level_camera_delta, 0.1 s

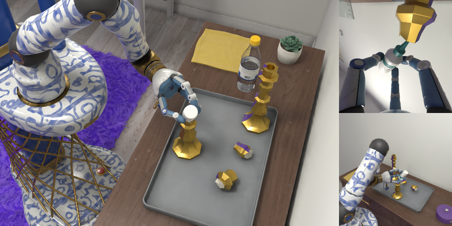R 61 817 682, 59 1 -81, 76 -35 55, 34, tips 0 -37 149, 16 9 146, -17 9 146. Base. Camera 1835, 0 77 63, 100 0 0

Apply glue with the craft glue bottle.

R497501496500500500485t500510498i498494498m502494498 B500500500
